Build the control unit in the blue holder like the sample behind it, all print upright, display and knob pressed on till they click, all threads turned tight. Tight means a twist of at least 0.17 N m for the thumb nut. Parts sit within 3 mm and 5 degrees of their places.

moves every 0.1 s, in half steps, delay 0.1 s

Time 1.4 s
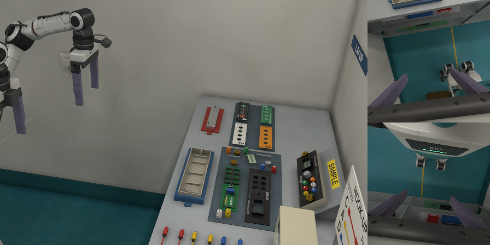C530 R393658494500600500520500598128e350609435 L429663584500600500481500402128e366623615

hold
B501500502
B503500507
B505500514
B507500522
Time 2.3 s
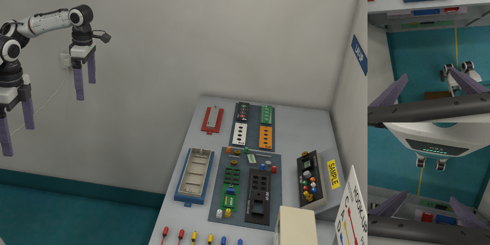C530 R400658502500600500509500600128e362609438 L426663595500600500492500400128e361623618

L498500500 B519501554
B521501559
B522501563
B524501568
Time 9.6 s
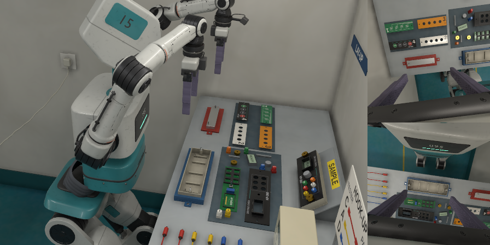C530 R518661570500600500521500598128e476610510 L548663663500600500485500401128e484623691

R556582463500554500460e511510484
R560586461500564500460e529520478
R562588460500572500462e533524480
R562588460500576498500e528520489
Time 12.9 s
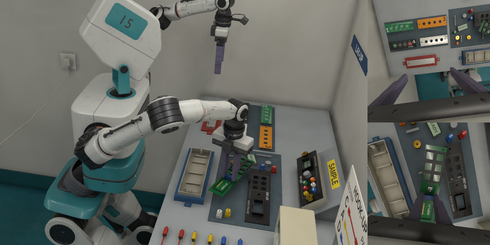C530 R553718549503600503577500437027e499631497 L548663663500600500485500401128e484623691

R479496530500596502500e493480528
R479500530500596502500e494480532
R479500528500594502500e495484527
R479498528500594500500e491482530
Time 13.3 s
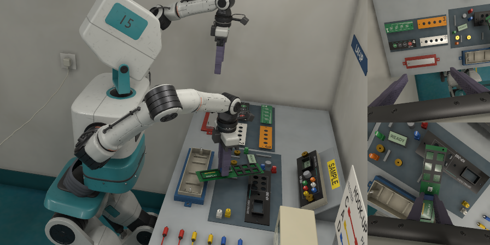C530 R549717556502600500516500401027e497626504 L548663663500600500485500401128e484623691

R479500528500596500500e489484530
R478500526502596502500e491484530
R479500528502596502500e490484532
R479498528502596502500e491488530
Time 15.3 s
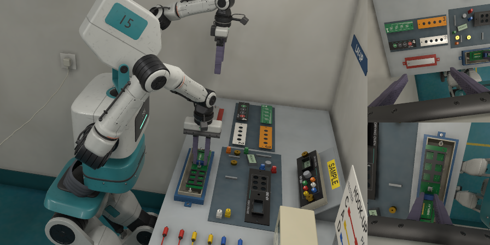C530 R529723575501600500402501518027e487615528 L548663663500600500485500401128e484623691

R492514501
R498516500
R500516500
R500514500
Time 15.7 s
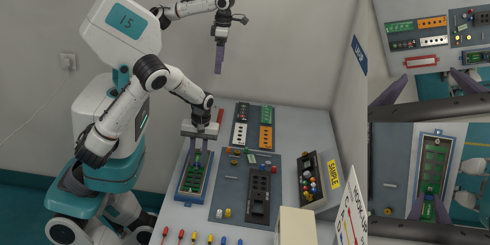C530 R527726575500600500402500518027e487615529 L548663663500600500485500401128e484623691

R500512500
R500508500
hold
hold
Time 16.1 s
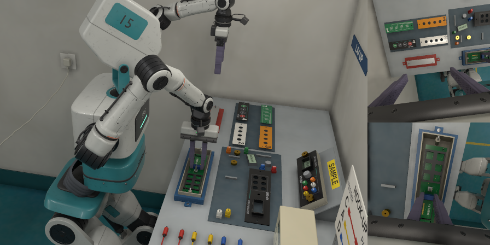C530 R527728575500600500402500518027e488616529 L548663663500600500485500401128e484623691

R502500500500500500510
R502500500500500500508
R500500500
hold
R500496500
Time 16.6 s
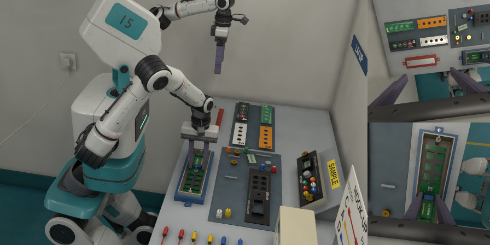C530 R527728575500600500402500518037e488616529 L548663663500600500485500401128e484623691

R500480500
R500458498
R499430492
R496412476500500500525
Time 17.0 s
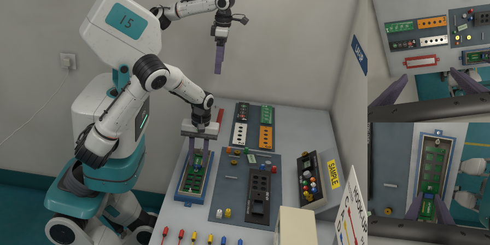C530 R527723575500600500402500518035e486614528 L548663663500600500485500401128e484623691

R489426439e460480428
R482456404e468494392
R479478384e479514366
R478486378e485536352
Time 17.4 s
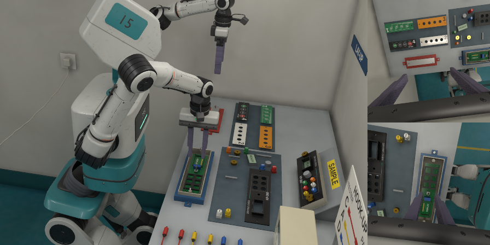C530 R525708562500600500402500518035e478610512 L548663663500600500485500401128e484623691

R477490376e477552356
R479492378e471568363
R479492378e466586370
R479490376e458594384
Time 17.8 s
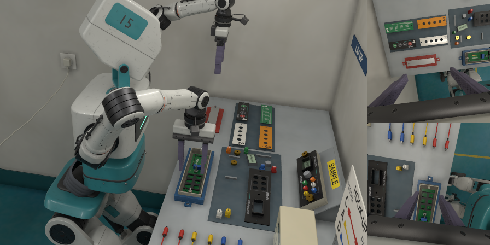C530 R520705536500600501402500518060e472621480 L548663663500600500485500401128e484623691

R479490376e446588404
R478492378e442582425
R479492386e446578441
R481492398
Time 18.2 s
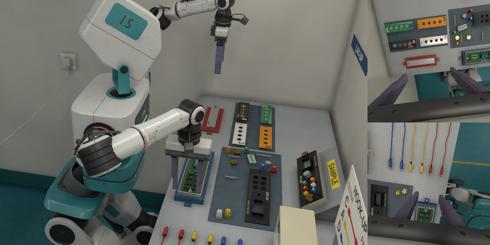C530 R515703509500600501402500518060e460641457 L548663663500600500485500401128e484623691

R486494425
R491496453
R498498478
R501500494
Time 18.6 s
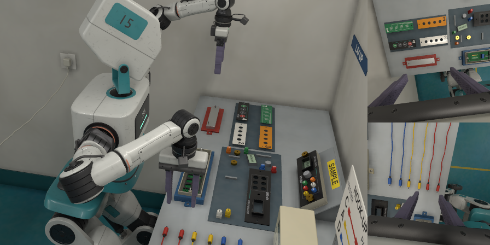C530 R512701492500600501402500518060e452652451 L548663663500600500485500401128e484623691

hold
R500500500
hold
hold
L498498500498500498500
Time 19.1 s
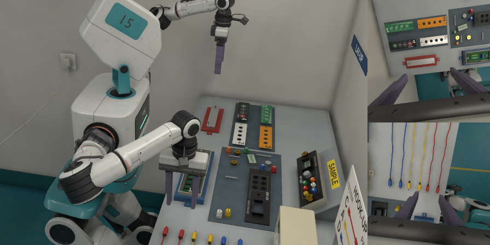C530 R512701491500600500402500518060e452652451 L548663663500600500485500401128e484623691

L498496502495502497500
L496496503493504495500
L496494503489504494500e483508515
L494492503486504492500
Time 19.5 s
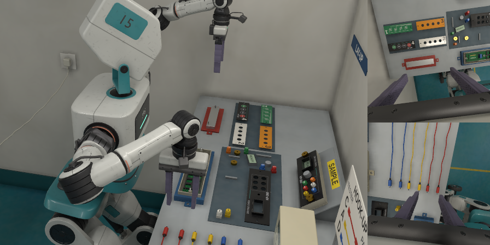C530 R512701491500600500402500518060e452652451 L548662663503600496483496402128e483624693

L492492503486506490500e475514521
L492490501484508489500e472516524
L492488499479510488500e473520527
L490486500477510486500e471528532
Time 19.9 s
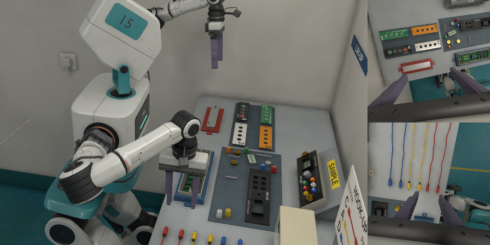C530 R512701491500600500402500518060e452653451 L546660664510598483477486404128e477627698

L489484498477512484500e469532532
L491482494474514482500e471536532
L490480490472516479500e472544534
L489478486471520477500e474550535
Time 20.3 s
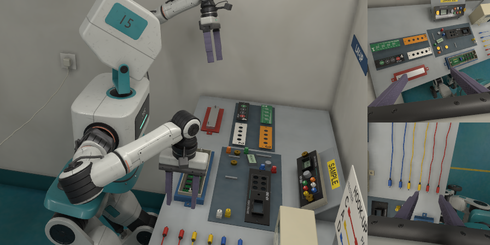C530 R512702491500600500402500518060e452652451 L544656663520591463465471411128e471634705

L487472482469522475500e480552532
L486470478469522473500e483558532
L485466474468524471500e489566530
L484460468466528470500e499566527
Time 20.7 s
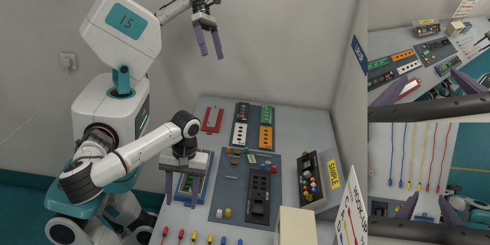C530 R512701491500600500402500518060e452653451 L541650658529574439444461427128e466646713

L479454463465530466500e508568523
L474448458467530463500e511566518
L467444455467532463500e523566514
L465448452467534465500e536566510
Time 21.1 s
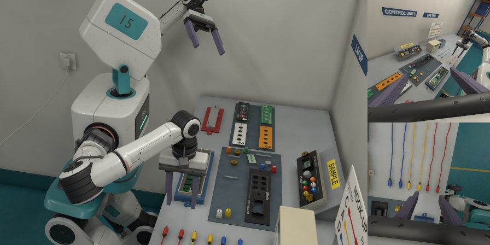C530 R512701491500600500402500518060e452653451 L536639650528547416420464453128e467661718

L469466451471536473500e548562505
L478498447477536488500
L492530445487534505500e561548489
Re498498500 L505552448494530513500e563536486
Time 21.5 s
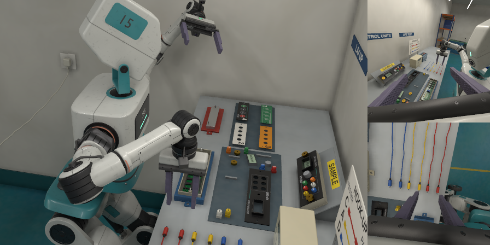C530 R512701491500600500402500518060e452652451 L530635638509526404406471483128e477674719

Re498500500 L513558451502528512500e560526483
L518558452505524507500e558516483
L523558451509520506500e559510479
L521558447513520504500e560502475
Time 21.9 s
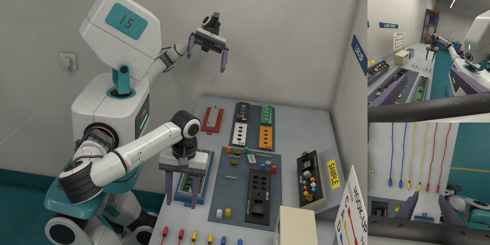C530 R512701491500600500402500518060e452652451 L533648627488527405407463502128e490681715

L516558444516520501500e560492473
L512560443520520498500e556484471
Re500498502 L508560444522520498500e553478468
L504560446524520498500e548470465
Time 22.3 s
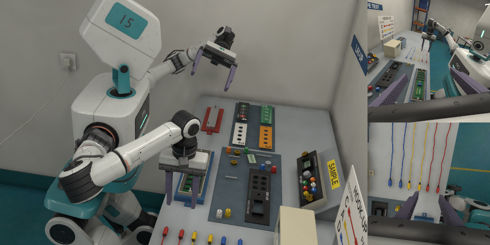C530 R512701491500600500402500518060e452652451 L536660615472539412408462512128e503679708

L503562453528518495500e544468465
L507560460529516493500e540462464
L515558471529512491500e532452466
L525556481530508488500e526452467
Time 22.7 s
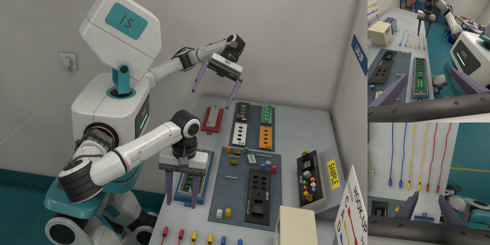C530 R512701491500600500402500518060e452652451 L538674605463558427409463517128e514672700

L531550492534506484500e519444468
L537546503533504482500e516444467
L541538513533502482500e509446470
L542534521533500482500e503446473
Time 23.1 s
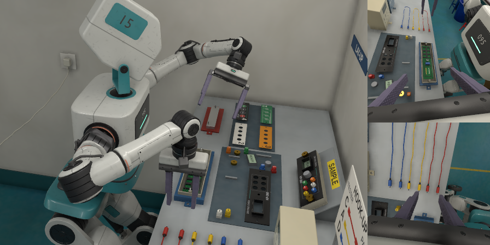C530 R512701491500600500402500518060e452652451 L545685604468578446405470513128e519661693

L542526527531500480500e499446474
L541520533531500482500e495450474
L541512537529498482500e493452475
L540506539528496485500e490454477
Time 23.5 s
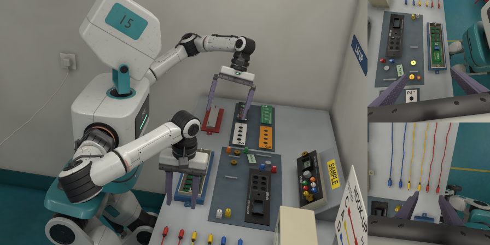C530 R512702491500600500402500518060e452652451 L554690610480592466402481507128e519649687

L536502542526496485500e488456480
L532496543526496485500e487462482
L528492542524496487500e487466484
L525490538520496488500e487470486
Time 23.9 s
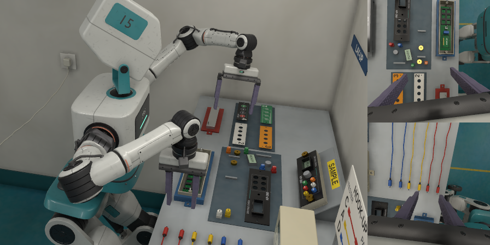C530 R512702491500600500402500518060e452652451 L562690619491598485400491501128e516640682

L523490534517496491500e488474488
L518490529515496491500e490478490
L515490524511496494500e490484492
L510492519508498497500e493488493
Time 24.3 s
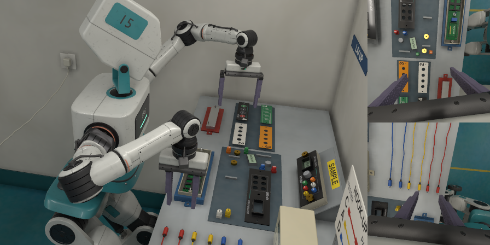C530 R512701491500600500402500518060e452652451 L566688627498600496400498498128e514634680

L506494513506500497500
L503498506504500497500
hold
L500500500
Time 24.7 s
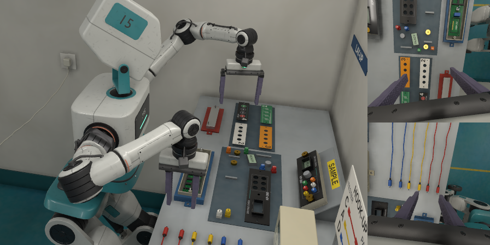C530 R512701491500600500402500518060e452652451 L568687629500600500400500497128e513632679

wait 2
L504508491500500500460
L510522478500500500460
L519540458500500500460
L526554440500500500460
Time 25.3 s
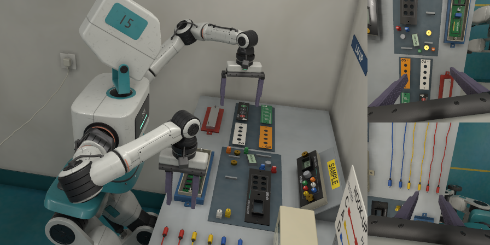C530 R512701491500600500402500518060e452652451 L569689627500600500400500497118e514633677

L532568429500500500460e540512444
L535576422500500500471e543518435
L534578419e544526431
L534578420e543534433
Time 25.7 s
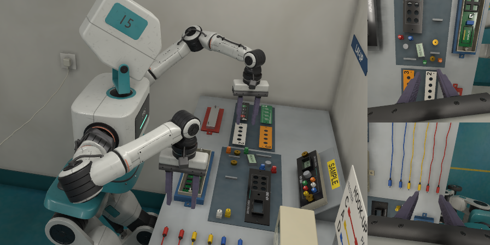C530 R512701491500600500402500518060e452652451 L575703612499600501400499497048e523636665

L529578436e535536445
L522576453e525536461
L512558475e517526481
L504538491e508514497
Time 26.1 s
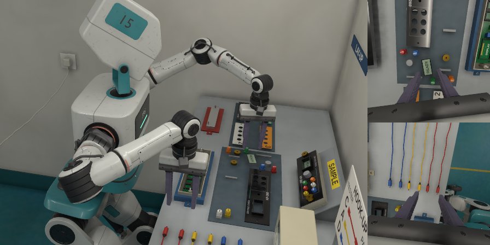C530 R512702491500600500402500518060e452652451 L581720597499600501400499497048e531644652

L502518498
hold
hold
hold
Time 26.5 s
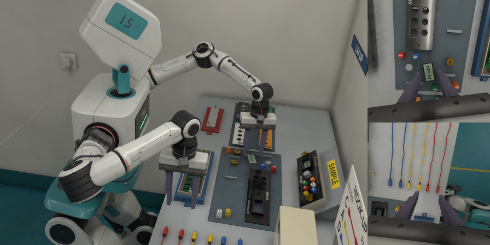C530 R512701491500600500402500518060e452652451 L582725596500600500400500497048e532646651

hold
L500512502500498500500
L500524502
L500530500500498500500
L500528498
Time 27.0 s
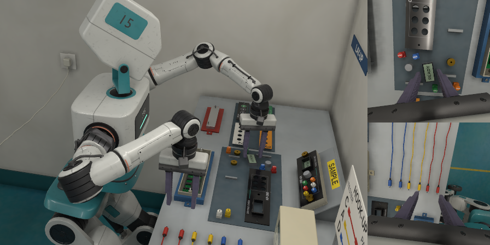C530 R512701491500600500402500518060e452652451 L582728596500600500400500496048e533647651

L498516500
hold
L500500500
L502500500500500500477
